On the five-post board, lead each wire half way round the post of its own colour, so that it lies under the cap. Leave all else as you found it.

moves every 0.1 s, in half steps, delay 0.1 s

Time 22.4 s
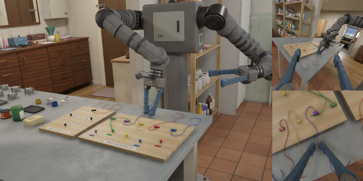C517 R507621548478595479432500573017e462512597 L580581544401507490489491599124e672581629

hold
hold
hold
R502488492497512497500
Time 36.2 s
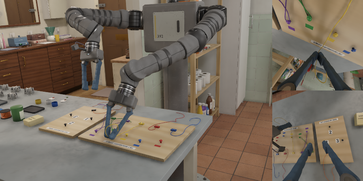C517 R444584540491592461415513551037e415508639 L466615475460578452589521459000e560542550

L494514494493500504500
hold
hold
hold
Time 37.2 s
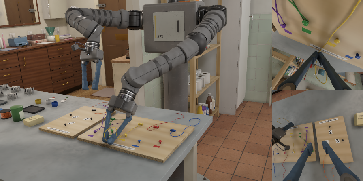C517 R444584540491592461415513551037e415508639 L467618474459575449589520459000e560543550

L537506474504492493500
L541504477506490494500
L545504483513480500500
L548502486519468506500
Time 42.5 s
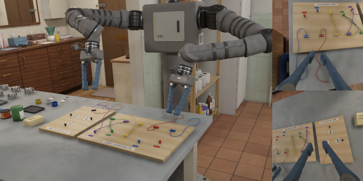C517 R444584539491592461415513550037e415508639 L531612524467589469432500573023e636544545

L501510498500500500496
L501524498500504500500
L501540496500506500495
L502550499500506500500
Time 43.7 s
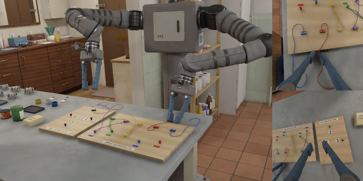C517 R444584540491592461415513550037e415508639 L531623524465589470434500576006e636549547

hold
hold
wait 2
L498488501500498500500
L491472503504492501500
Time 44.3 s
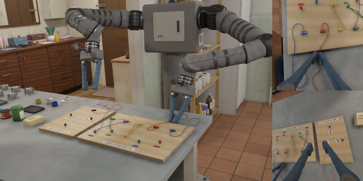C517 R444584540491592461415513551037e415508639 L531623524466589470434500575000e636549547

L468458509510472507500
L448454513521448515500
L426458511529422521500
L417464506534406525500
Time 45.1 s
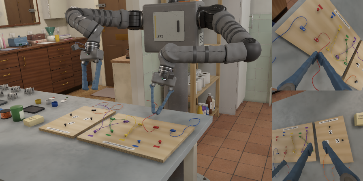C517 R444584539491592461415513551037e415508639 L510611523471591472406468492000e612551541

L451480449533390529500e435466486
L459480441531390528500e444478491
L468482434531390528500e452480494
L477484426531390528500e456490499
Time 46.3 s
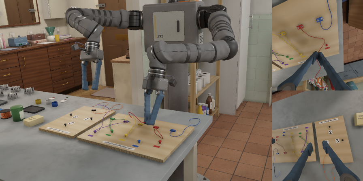C517 R444584539491592461415513551037e415508639 L507606478479594474563492422000e590549541

L562528400510444516500
L551540424503466509500
L530548449
L516550467
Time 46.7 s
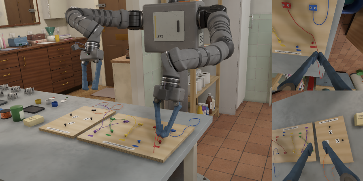C517 R444584539491592461415513551037e415508639 L516612464479594474581501441000e586549542

L506544481
L504536489498500499500
L502522492
hold
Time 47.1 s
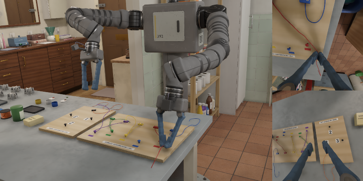C517 R444584540491592461415513551037e415508639 L517619461479594473581501442000e583551544

hold
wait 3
L493500496498500501500
L483500495495498503500
L470500495493498504500
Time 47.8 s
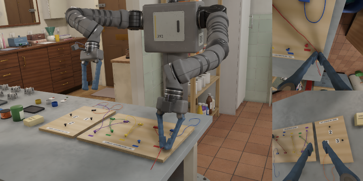C517 R444584540491592461415513550037e415508639 L516619461479594473581501442000e582551544

L461500496491498503500
L457500504491502501500
L453498511492508498500
L456496522491528489500
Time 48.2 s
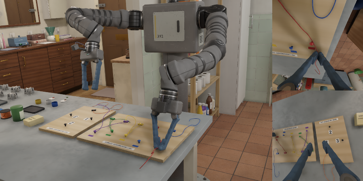C517 R444584539491592461415513551037e415508639 L510620461478592468582500442000e578551545

L454492534490552478500
L464488541487580469500
L473484548486596462500e501474490
L485486550483608459500
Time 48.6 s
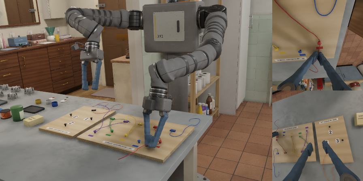C517 R444584540491592461415513551037e415508639 L503618467480593469557486419000e575549545

L492490552481612461500
L501496551479614460500
L509500551481614461500
L517500547485614460500
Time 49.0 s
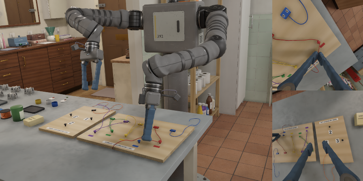C517 R444584539491592461415513550037e415508639 L501616475482594470500470405000e580547543

L524502543489612461500
L531504537495612461500
L534506533499612462500
L538508526500612465500
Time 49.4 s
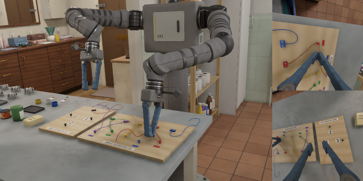C517 R444584539491592461415513550037e415508639 L506617483486596474428472437000e587542540

L542510521504610468500
L543510515504592474500
L539510508503570482500
L528508504503542490500
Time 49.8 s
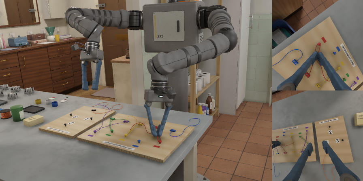C517 R444584539491592461415513551037e415508639 L512618486490598482402487485000e589539539

L514504502502520494500
hold
hold
L501500502
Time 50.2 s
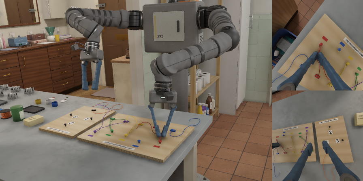C517 R444584539491592461415513551037e415508639 L515619486491598485400492504000e591538539

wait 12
L499500502500498500537
L499496502
L499488502
L501476502
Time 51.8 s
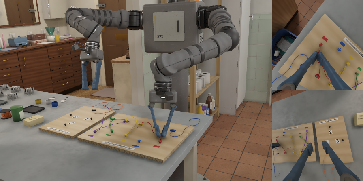C517 R444584539491592461415513550037e415508639 L515619486491598485400492504000e591538539

L503454503501494502500
L509436505501484504508
L520432517503460511500
L537444528502432520495
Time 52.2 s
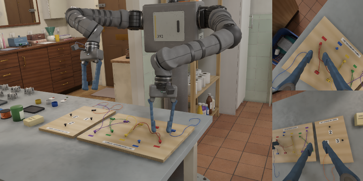C517 R444584539491592461415513550037e415508639 L516611487491598484400490498037e596534537

L550458536506408527500
L558472543509396532500
L560480544512390535500
L561488546514388538495
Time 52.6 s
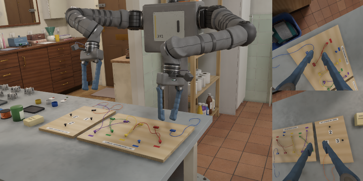C517 R444584539491591461415513550037e415508639 L524604493484597481418476448032e614536538

L561494546515388538500
L561498546519388539500
L561506546523390541500
L561516546524390543495
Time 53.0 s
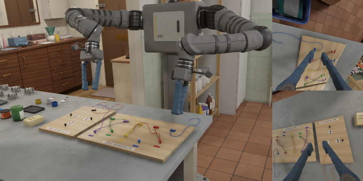C517 R444584539491591461415513550037e415508639 L535602501476594476475470408027e632543543

L561532546524392543500
L559542545526396544500e584564566
L547540538522416536500e559590573
L535532528518436529500e530616578
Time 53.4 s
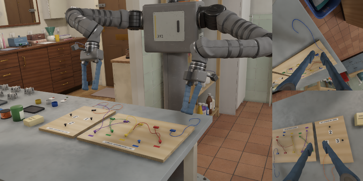C517 R444584539491591461415513550037e415508639 L546608509469591472541486410022e646555554

L528526519514452521500e507622580
L522520511509468513500e498588560
hold
hold
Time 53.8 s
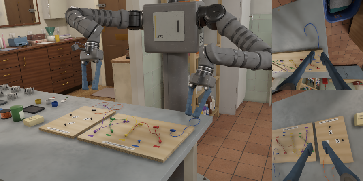C517 R444584540491591461415513550037e415508639 L550612512466589470564500424022e648571565

hold
L500500500500500500500
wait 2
L499516502500496500497e495516509
L501534502500494500495e490530520
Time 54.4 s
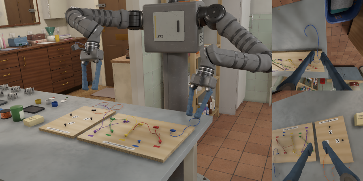C517 R444584539491592461415513551037e415508639 L550612512466589470565500424022e647572565

L501548502500494500500e488540526
L502550499502494501500
L502546499
L502534499
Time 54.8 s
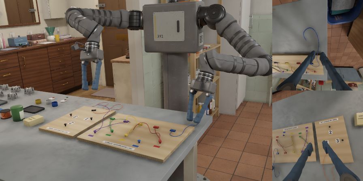C517 R444584539491592461415513550037e415508639 L551620512467589470568501427017e646577569

L500520500
hold
L500506500500500500483
hold
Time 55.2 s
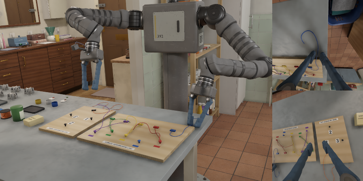C517 R444584540491592461415513550037e415508639 L551623512467589469569501427017e645578570

hold
hold
hold
hold
hold
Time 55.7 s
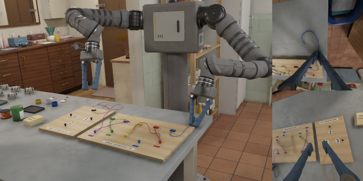C517 R444584539491592461415513551037e415508639 L551623512467589469569501427000e646578570

hold
L500486500498502499500
L501470496495508496500
L506456481488532486500
L511452466480558477500
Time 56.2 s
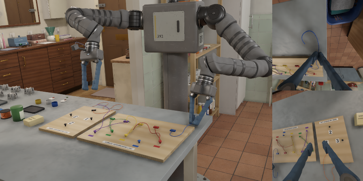C517 R444584540491592461415513551037e415508639 L551619512467589469564496423000e646576568

L508454448475584467500
L501460435470600461500
L488466425469608459500
L474472423467612458500
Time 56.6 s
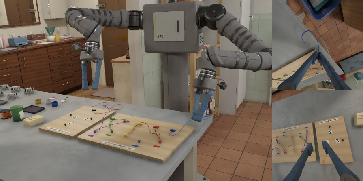C517 R444584539491592461415513551037e415508639 L551612501470591471512473404000e644565558

L461476423468614461500
L449478428468616461500
L440478431468616461500
L428478436468618461500
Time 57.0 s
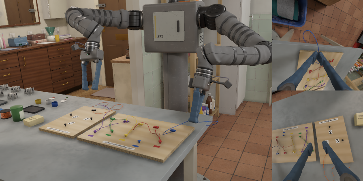C517 R444584539490592461415513551037e415508639 L543608489473592473443462427000e633555548

L418480441468618463500
L408484446469618463500
L393490452471616466500
L379494459471616466500
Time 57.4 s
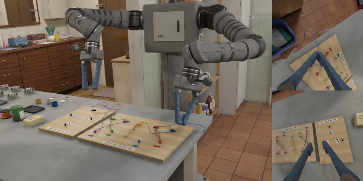C517 R444584539490592461415513551037e415508639 L528606479475594476405472489000e614547540

L367498470470614468500
L357502481470610470500
L353506495470600474500
L354514505473586479500
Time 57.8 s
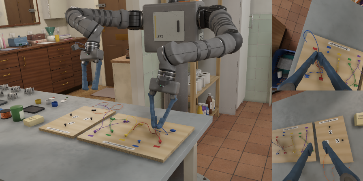C517 R444584539491592461415513551037e415508639 L504606475476594476416492554000e587540540

L371524511478562489500
L396536512482540497500
L429546505484520504500
L458554502487508509500
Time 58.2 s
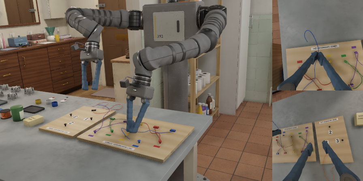C517 R444584539491592461415513551037e415508639 L485611476473593473436503577000e567541546

L478550497489502509500
L487540496
L492524498494500505500
hold
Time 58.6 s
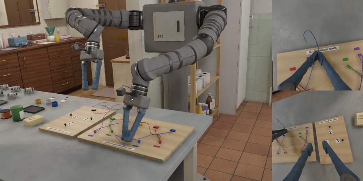C517 R444584539491592461415513550037e415508639 L483618476470590469436505577000e567546548

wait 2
L496500501
hold
L499500496
L504502489497498503500
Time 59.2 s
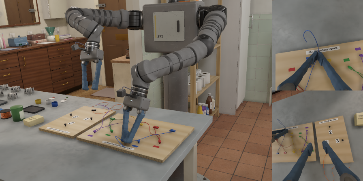C517 R444584540491592461415513551037e415508639 L483619476469590468436505577000e567546547

L508504480494494505500
L517504472496488507500
L522502469502470513500
L530502471514446523500
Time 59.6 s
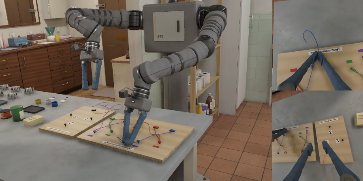C517 R444584540491592461415513551037e415508639 L485619472468588465433505574000e569547547

L535500475524424530500
L539498481534408533500
L540494491541400531500
L542492498543398530500
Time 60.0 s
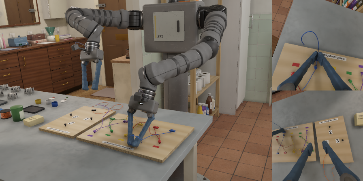C517 R444584539491592461415513550037e415508639 L490619468469588464408483536000e573548546

L540490506542396526500
L538490514543396524500
L532492518539394523500
L531496522535392523500
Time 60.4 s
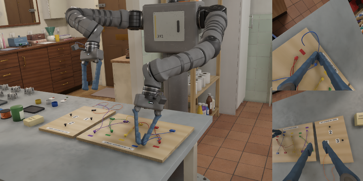C517 R444584539491592461415513550037e415508639 L497617469475592470410467471000e574547545

L528500525530390524500e530502490
L525500529528388525500e532502491
L518500531528388523500e521494492
L513500533531390520500e506492495
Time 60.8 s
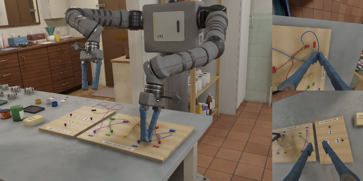C517 R444584539491592461415513550037e415508639 L501617474480594473454466418000e579548543

L506502533532390518500e489492501
L503506537533390516500
L498508535531388514500
L493510536529388513500
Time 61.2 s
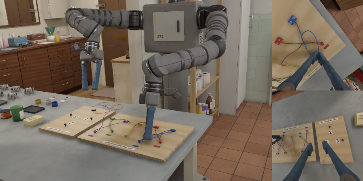C517 R444584539491592461415513550037e415508639 L502618480486597479518482403000e577547544

L488508532524394511500
L485508527518408510500
L488506519512432508500
hold
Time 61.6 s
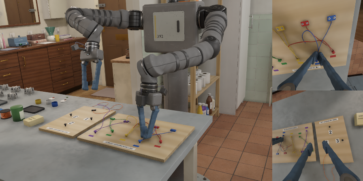C517 R444584539491592461415513551037e415508639 L500619484489598485571497430000e572548546

L498504508
hold
hold
hold
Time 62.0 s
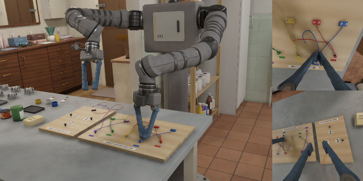C517 R444584539491592461415513551037e415508639 L500619485490598485579499438000e572548546

L499500504501500498537
L499498504
L499492504
L499482502500502500500
L500460500
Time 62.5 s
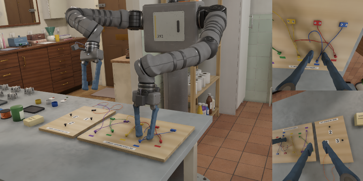C517 R444584539491592461415513551037e415508639 L500618485490598486579499438037e572548546

L501436504
L503412511
L506400523499500502500
L509400545496500505500e558498482
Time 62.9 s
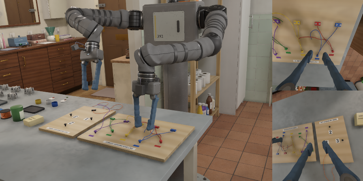C517 R444584539491592461415513550037e415508639 L500605487490598485579499438037e576542543

L515404561491502510500e569534492
L516424557490502512500e561548500
L512452535
hold
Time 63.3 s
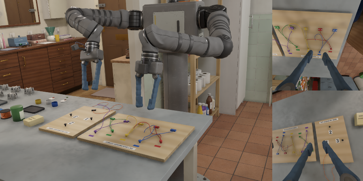C517 R444584540491592461415513550037e415508639 L502592495484597480578500437037e585547542

hold
L500502500
hold
hold
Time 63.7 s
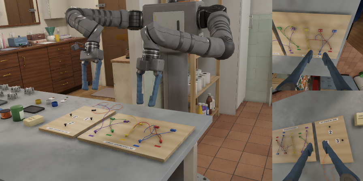C517 R444584539491592461415513551037e415508639 L503591496484597480578500437037e587548542

L500500500
hold
hold
hold
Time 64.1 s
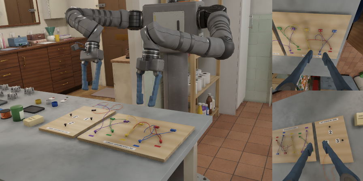C517 R444584539491592461415513551037e415508639 L503591496484597480578500437037e587548542

hold
hold
hold
